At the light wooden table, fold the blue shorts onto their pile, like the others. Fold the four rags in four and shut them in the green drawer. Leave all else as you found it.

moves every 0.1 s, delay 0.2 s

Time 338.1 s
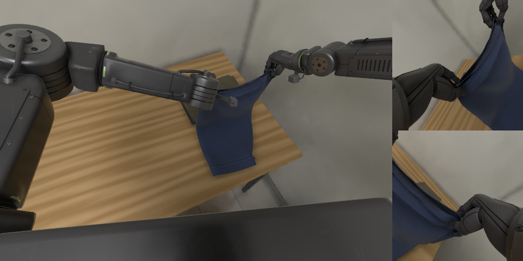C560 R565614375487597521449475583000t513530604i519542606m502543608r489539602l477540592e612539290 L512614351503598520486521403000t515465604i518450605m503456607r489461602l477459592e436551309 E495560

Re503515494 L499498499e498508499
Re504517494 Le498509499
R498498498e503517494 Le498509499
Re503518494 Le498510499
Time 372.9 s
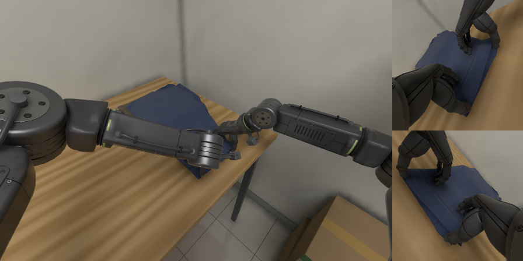C542 R525616360496600503414495550056t513505605i518574605m504574605r490574602l477576591e603569300 L504616339500600501523501403056t513495604i518426605m503426605r490426602l477424591e441541298 E488542

hold
R499500499 L500500499
R499501499 L500501499
hold
L499501499
L499500499
hold
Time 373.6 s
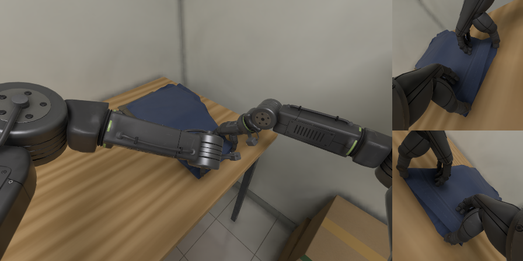C542 R525617360496600503414495550056t513505605i518574605m504574605r490574602l477576591e603569300 L504616339500600501523501403056t513495604i518426605m503426605r490426602l477424591e441542298 E488542

hold
Rt500500499
hold
R499500499
hold
Rm499500500
hold
Rt500501501
hold
R499500499
R499501499m500501500 L499500499
R499502499 L499501499
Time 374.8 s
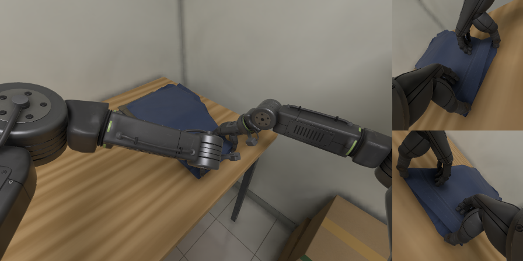C542 R525617360496600503414495550056t513505605i518573605m503573605r490574602l477576591e603569300 L504616339500600501523501403056t513495604i518426605m503426605r490426602l477424591e441542299 E488542

Rt500501500
Rm501501500
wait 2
Lt499500500
hold
L499501500
hold
Rt500502500
hold
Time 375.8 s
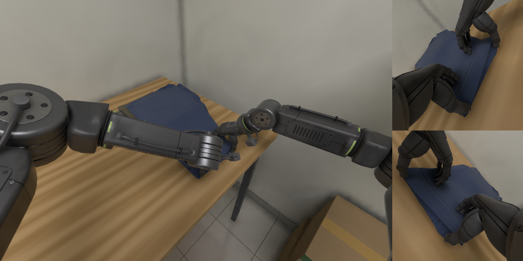C542 R525617360496600503414496550056t512505604i518574605m504574605r490574602l477576591e603569300 L503617339500600501523501403056t512495604i518427605m503427605r490426602l477424591e441542299 E488542

hold
Rm499500500 L499501499
L499502499m500499500
Ri499500500 Lt500500501m500499501
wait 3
Rt501501500m501500500 Lt500498500i500503500m500501500r500505500l500505500
Rt501503500i501497500m501497500r500497500l500496500 Lt501489499i500507500m500504499r500506500l500507500
Rt501505500i501495500m500495500r500495500l500494500 Lt502474496i499515499m500508499l500505500
Ri500495500r500495500l500494500 Lt503460489i499523497m500513498r500504500l500503500
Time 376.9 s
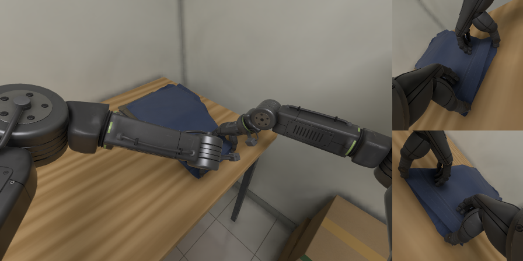C542 R525617360496600503414495550055t512505604i517573605m503573605r490573602l477575591e603569300 L503617339499600501523501403052t512493605i518428605m504428605r490430602l477429592e441542299 E488542

R500501499t500505500i500495500m500495500r500495500l500494500 Lt504462485i499526494m500516497r500508500l500507500
Rt500505500i500495500m500495500r500495500l500494500 Lt503473486i500525493m500517497r500512500l500511500
Rt500505500i500495500m500495500r500495500l500494500 Lt502486492i500521493m500515497r500513500l500512500
Rt500505500i500495500m500495500r500495500l500494500 Li500521493m500513497r500510500l500510500
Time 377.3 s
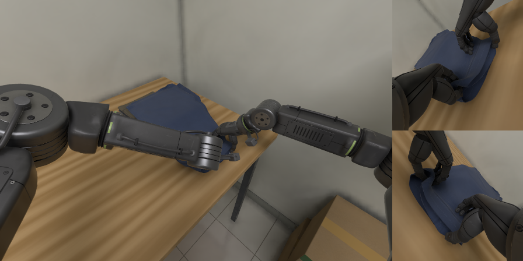C542 R525617360496600503414495550047t513508604i518568605m503568605r490567602l477566591e603569300 L503617340500600502523502403003t515458596i517444604m504441603r490438602l477437592e442542299 E488542

Rt500505500i500495500m500495500r500495500l500494500 Lt501486492i499521493m500513497r500507500l500507500
Rt500505500i500495500m500495500r500495500l500494500 Lt501484491i498521492m500513496r500506499l500505500
R500501499500500500500t500505500i499495500m500495500r500495500l500495500 Lt501483490i498522492m500513496r500506499l500504500
Rt500505500i499495500m500495500r500495500l500495500 Lt501482489i499523491m501513495r500506499l500503500
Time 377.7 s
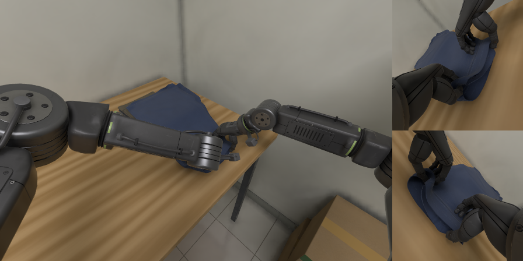C542 R525617360496600503413495550039t512512604i518564605m504564605r490561602l477559591e603569300 L504617340500600502523502403001t516459598i518446605m503445605r490447603l477447592e442542299 E488542

Rt500505500i499495500m500495500r500495500l500495500 Lt502481488m501513495r500506499l500503500
Rt500505500i500494500m500495500r500495500l500495500 L500502498t500479487i494522490m501513495r500505499l500503500
Rt500505500i500494500m500495500r500495500l500496500 L500502498499500500500i497524490m501513495
Rt500506500i500493500m500495500r500495500l500496500 L499502498t501479487r500504499
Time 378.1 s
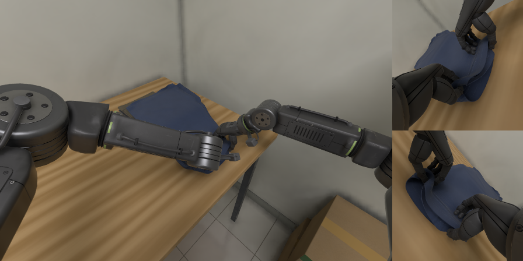C542 R525617360496600503413495550031t512516605i518560606m504560605r490555602l477553591e603569300 L504617340500600502523502403000t517460599i518447605m503448605r489450603l476451592e441542299 E488542

Rt500506500i500493500m500495500r500495500l500496500 Lm500513495l500501500
Rt500506500i500492500m500494500r500495500l500496500 Lt501478486i497525489m500514494r500505499l500501500
Rt500506500i500491499m500494500r500495500l500495500 Lt501477486l500502500
Rt500507500i499490499m500494500r500494500l500495500
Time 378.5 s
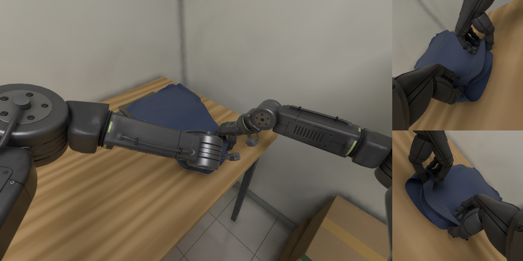C542 R525617360496600503413495550022t513521605i518556607m504555606r490549602l477548592e603569300 L504617340500600501523501403000t517460599i519447606m503448605r489452603l476453592e442542299 E488542

Rt500507499i499495498m500493499r500494500l500495500 Lm501514494
Rt500508499m499493499r500494499l500495500 Lt501476485i498526488r501504499
Rt500508499m499493499r500494499
Rt499504499m500498499r500497499 Ll500501500
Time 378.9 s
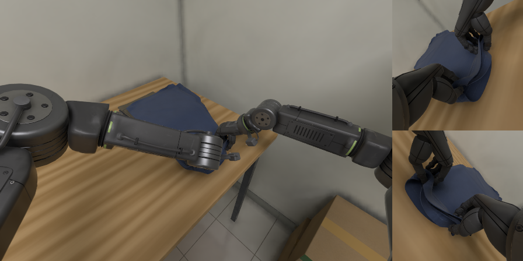C542 R525617360496600503413495550014t513525605i518552606m504550606r489543603l477542592e603569300 L504617340500600501523501403000t517460599i518447606m503449606r489452603l476454592e442542299 E488542

Rt501518494i499489497m501494497r500501500l500504500
Rt503532485i499481493m501490495l500504500 Lr500504499
Rt505541476i499476489m501487494
Rt505538477
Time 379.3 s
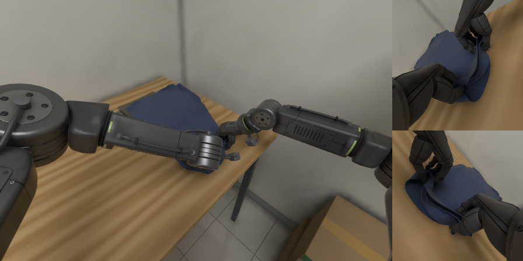C542 R525617360496600503413495550007t513530604i517550605m504549605r489543603l477543592e603569300 L504617340500600501522501403000t516460599i517447606m503449606r489453603l476455592e442542299 E488542

hold
Rt505536477i499476489m499486494r501498499l500499500
hold
hold
Rt505537476i499475488m501486493r500497499l500499500 Li499527488
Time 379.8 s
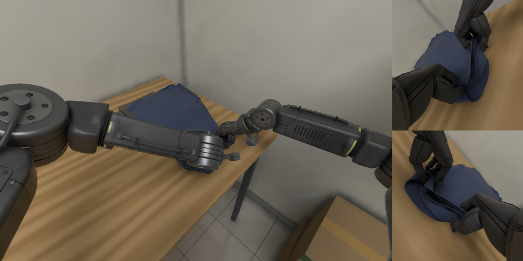C542 R525617360496600503413495550005t513532604i517550606m504549606r489544603l477544592e603569300 L504617340500600501522501403000t516460599i517447606m503449606r488453604l476455592e442542299 E488542

hold
Lm501514493
Rt506538476m503486494 L500502498
R504500497 L502499496m501515493
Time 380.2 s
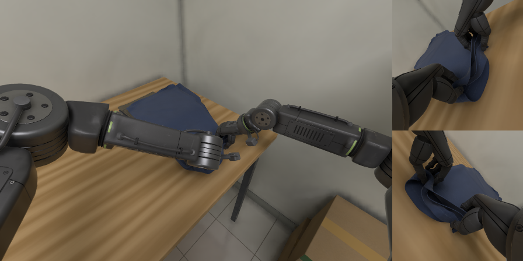C542 R525617360495600503413495550005t513531604i517550606m501548605r489543603l477543592e603569300 L504617340500600501523501403000t517460600i518447606m503449606r488453604l476455592e442542299 E488542

R506496495i499475488r501497499l500499500 L505496493e501505501
R510493491 L508493490e499508501
R512491488i499474488 L510490487t501475484r501504499e501507501
R513489487m503486493r500497499 L511488487e502506501
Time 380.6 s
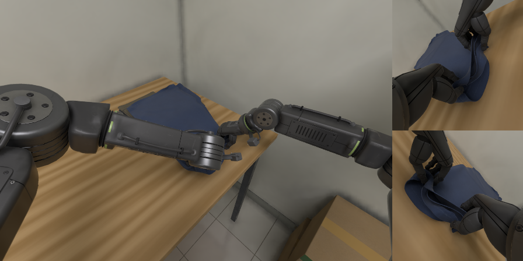C542 R527616359496600503413495550004t513531604i517549606m501547606r489543603l477542592e605568298 L505616338500600501523501403000t517460600i518447606m504450606r489454604l476455592e442543299 E488542

R511488488t506538476l500499500 L510487488
R507485493500500500500i498474487m504485493r500496499 L505485493501501500500i498528487l500501500
R501482498500500501500t506539476 L500482498502501500500
R496478503 L494478503503501500500e497480496
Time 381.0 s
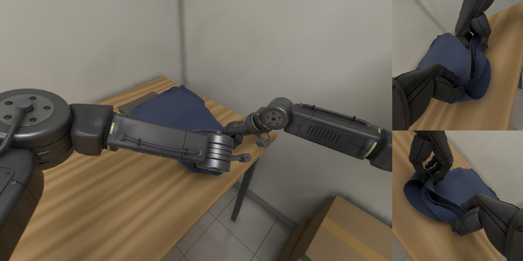C542 R530612355496600503413495550003t513532604i518549606m500547606r489542603l477541592e609566295 L509612334500600501522501403000t517460600i518446606m504450606r489455603l476456592e442544299 E488542

R493475506501500501500t505539475 L492475505503501501500e499471494
R490471508501500502500i497473487m502484492l500499500 L490472507503501501500e499460490
R488469510501500502500 L488470510503501501500e500458488
R486468512501500502500 L486468512504501501500e500457485
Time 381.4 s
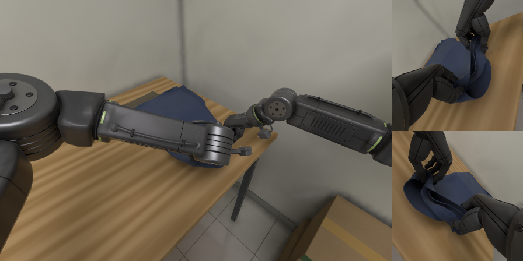C542 R528604357494600503413493550003t514533604i519549607m503548607r488541603l477541592e608564296 L507603336499600505521505402000t517460600i517447606m504450606r489456603l476456592e441535297 E488542

R485469514i497473486 L484468513504501501500e496464485
R484470514501500501500 L484470513e492474487
R484471514501500501500 L484471513503501500500
R484473514502500501500 L484474513
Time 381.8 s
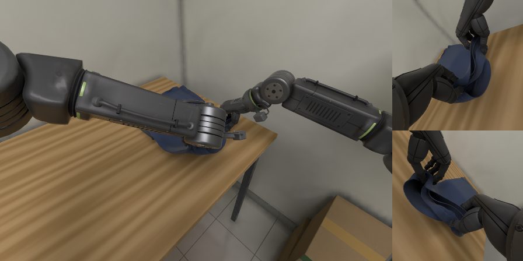C542 R523593362492600504414491549003t515532604i519549607m505548607r488541603l477540592e603562301 L502593341498600509520509402000t517460600i517446606m504450606r489456603l476456592e440521292 E488542

R485476513 L484476513503500501500
R489484508501500501500 L489484508
L494491504m500514493
R498497500
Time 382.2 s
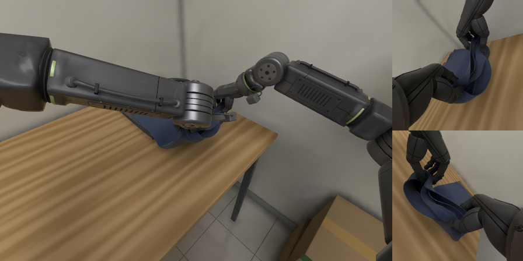C542 R519584367491599505414489549003t515532604i519549607m505548607r488541603l477540592e598559306 L497584346498599512519512403000t517460600i517446606m504450606r489456603l476456592e436518289 E488542

hold
hold
hold
R494492504 L493492504
R488485510501499500500 L488485509501500500500
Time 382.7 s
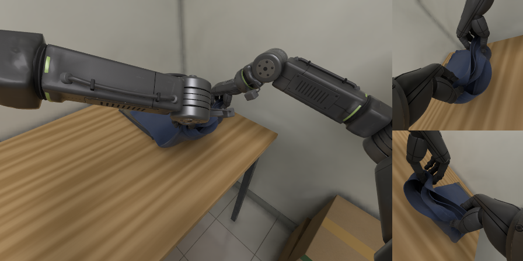C542 R518584367490599505414489549003t515532604i519549607m505548607r488541603l477540592e597559306 L496584346497599512519512403000t517460600i517446606m504450606r489456603l476456592e436518289 E488542

R483479515 L483479514
R481479516501499501500 L481479515502500500500
R481480516 L482480515e491495495
R482481515 L482481515502500500500
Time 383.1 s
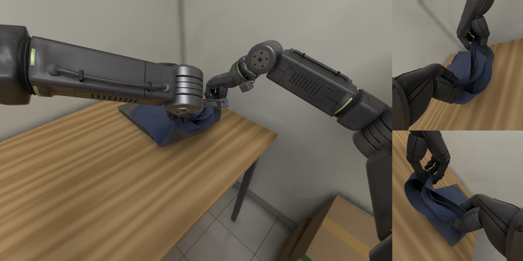C542 R514578372490599506413489548003t515532604i519549607m505548607r488541603l477540592e591557311 L492578351497599513519513403000t517460600i517446606m504450606r489456603l476456592e432517288 E488542

R482483515501499501500 L482483515502500501500
R482484515 L482484515r500502499
R482486515 L483486515502500500500
R484486514 L483487514502500500500
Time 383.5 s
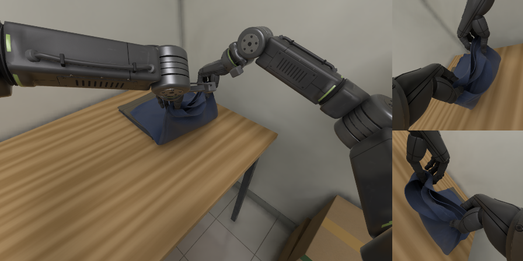C542 R507573378489599506413487547003t515532604i519549607m505548607r488541603l477540592e582555315 L486572357497599515519515403000t517460600i517446606m504450606r489456603l476456592e429515286 E488542

R485488512 L484488513
R486489511501499500500 L485489511
R487490510 L487491510501500500500
R488492509e481492504 L489492509
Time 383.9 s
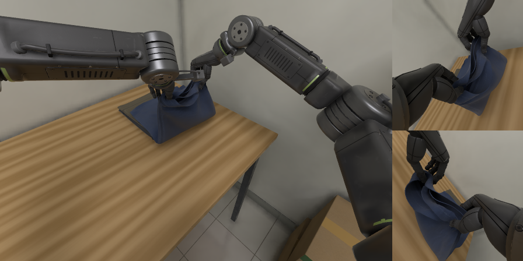C542 R502568383488599506413487547003t515532604i519549607m505548607r488541603l477540592e574552318 L481568362497599516519516403000t517460600i517446606m504450606r489456603l476456592e426516285 E488542

Re488493503 L492495505
R496497502
hold
hold
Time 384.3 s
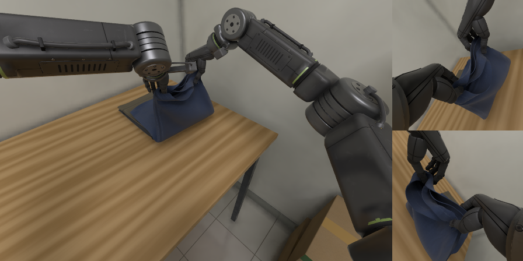C542 R499567386488599506412487546003t515532604i519549607m505548607r489541603l477540592e570550319 L478567365497599517519517403000t517460600i517446606m504450606r489456603l476456592e425516285 E488542

L500499499
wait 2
R500499498500500501500
L500499498
R501499497 L501499497 B501499501
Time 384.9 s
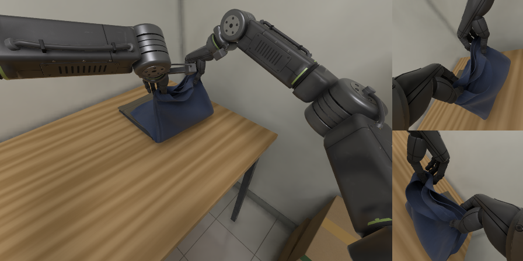C542 R499567386488599506412487546003t515532604i519549607m505548607r489541603l477540592e570550319 L478567365497599517519517403000t517460600i517446606m504450606r489457603l476456592e425517285 E488542

R502499496500501500500 L501499496 B502499503
R504499495 L502499495 B503498504
R505499494 L503499495501501500500 B505497505
R506499492500501500500 L504499493501502500500 B506497506
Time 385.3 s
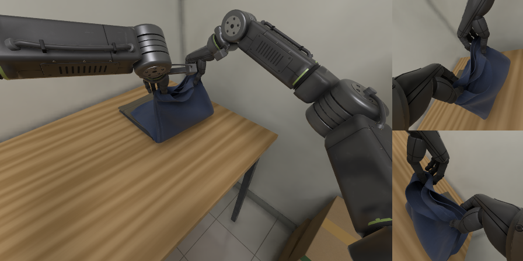C542 R500567385487599506413486547003t515532604i519549607m505548607r489541603l477540592e571550319 L478567364497599517519517403000t517460600i517446606m504450606r489457603l476456592e425516285 E488542

R507499491500502500500 L506499493 B507496507
R507500490 L506499491500502500500 B507496508
R508499488500502500500 L507498489500502500500 B508495510
R510499486500502500500 L508499488500503500500e503497498 B509495511
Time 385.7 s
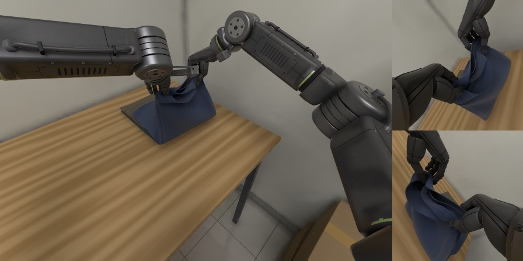C542 R502567383488599507414486548003t515532604i519549607m505548607r489541603l477540592e575551318 L480567362497598518517518403000t517460600i517446606m504450606r489457603l476456592e425516285 E488542

R510499485500503500500 L508499488500503500500 B510494512
R512499485500503500500 L509500487499503500500 B511493512
R512499484500503500500 L510499486499503500500 B512493513
R513499482500503500500 L511499485500503500500 B513493514
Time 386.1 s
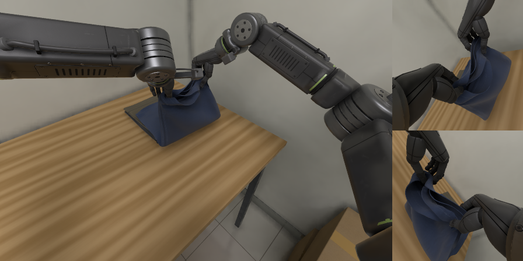C542 R505567379488599507415486551003t515532604i519549607m505548607r489541603l477540592e581551316 L483567359498598518514518403000t517460600i517446606m504450606r489457603l476456592e425514284 E488542

R513500481500504500500 L510499484500503500500 B513492515
R513499480500504499500 L510499483500504500500 B513492516
R514499480500504500500e521497488 L511499482500504500500 B514492516
R514499479499503500500e521497487 L511499482500504500500 B515492517
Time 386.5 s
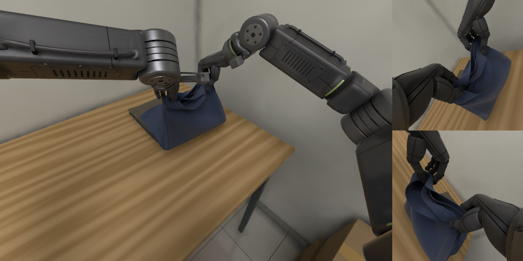C542 R510567373488599508417486555003t515532604i519549607m505548607r489541603l477540592e589552313 L487567354498598517510518402000t517460600i517446606m504450606r489457603l476456592e425513283 E488542

R513499478499504500500e520499487 L511499482500504500500 B515491517
R514499478499504500500e519502487 L511499482500504500500 B515491517
R514499477500504500500e519501486 L511498481500504500500 B515491517
R514498477500504500500 L511499480500504500500 B515491518
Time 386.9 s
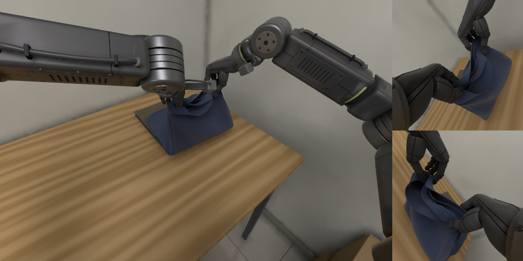C542 R515567366489599508420486559003t515532604i519549607m505548607r489541603l477540592e596552308 L491567348499598518505518402000t517460600i517446606m504450606r489457603l476456592e426512283 E488542

R512499476500504499500 L510500480500504500500 B515491518
R512499476500504499500 L510499480500504500500e503495497 B515491517
R512499477500504500500 L510499480500504500500e503494497 B515491517
R512499477500504500500 L510499480500504500500e503494497 B515491517
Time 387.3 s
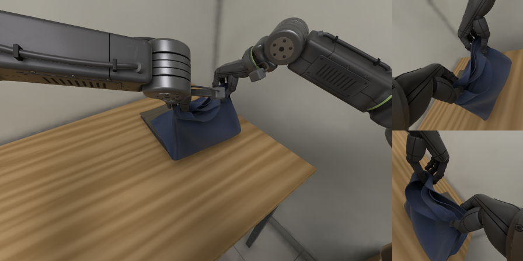C542 R520567358489599509423486563003t515532604i519549607m505548607r489541603l477540592e603551303 L495567342500598518500518402000t517460600i517446606m504450606r489457603l476456592e426510282 E488542

R512499477499504500500 L509499480500504500500 B515492517
R511499478499503500500 L508499481499504500500 B514492516
R510499478499503500500 L507499482499504500500 B514492516
R509499478500503500500 L507499482500504500500 B513492515
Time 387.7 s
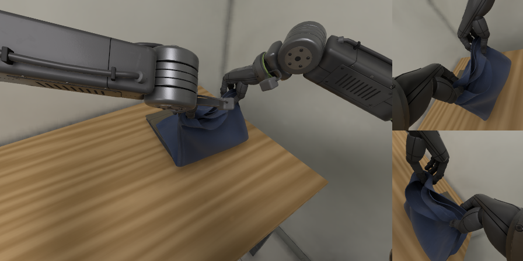C542 R524567351489599510427486566003t515532604i519549607m505548607r489541603l477540592e608551298 L498567335501598518495518402000t517460600i517446606m504450606r489457603l476456592e426508281 E488542

R509499479500504500500 L508499483500504500500 B513493514
R508499481 L507499483500503500500 B512493513
R507499482500503499500 L506499484500503500500 B511493513
R507499483500503499500 L505499485500503500500 B510494512
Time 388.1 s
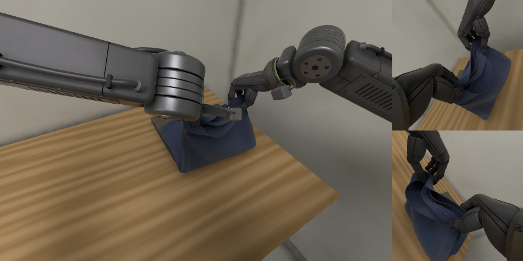C542 R528567344490599510429486569003t515532604i519549607m505548607r489541603l477540592e613551292 L501567329502598517491518402000t517460600i517446606m504450606r489457603l476456592e427507280 E488542

R507499483500503500500 L505499486500503500500 B509495511
R505499485500502500500 L504499487e502496497 B509495510
R504499486499502500500 L503499489500502500500e503496497 B508495509
R504499488 L503499490500502500500 B507496508
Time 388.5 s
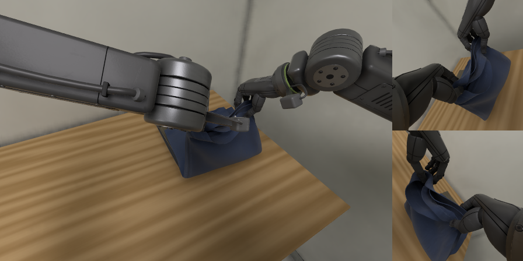C542 R531567338490599510432486572003t515532604i519549607m505548607r489541603l477540592e616551288 L504567325502598517487517402000t517460600i517446606m504450606r489457603l476456592e427506279 E488542

R504499490500502500500 L502499491 B505497506
R502499491 L501499492500501500500 B505497505
R501499492 L501499493500501500500 B504498504
R501499495 B503498503
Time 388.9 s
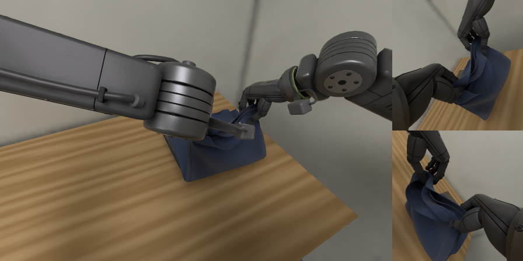C542 R532567334491599510434486573003t515532604i519549607m505548607r489541603l477540592e617551285 L505566322503598517485517403000t517460600i517446606m504450606r489457603l476456592e428505278 E488542

R500499497 L500499497
hold
hold
R499499498
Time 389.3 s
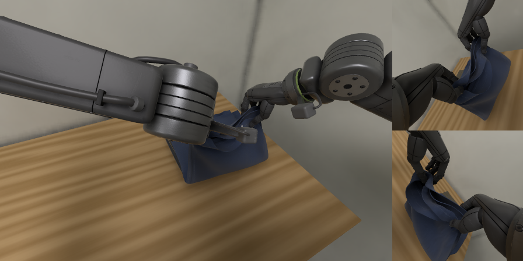C542 R533567333491599510434486574003t515532604i519549607m505548607r489541603l477540592e618551283 L505566320503599517484517403000t517460600i517446606m504450606r489457603l476456592e428505278 E488542

hold
hold
hold
R496496504 L496497504
R494493510500501499500 L493494510500499500500
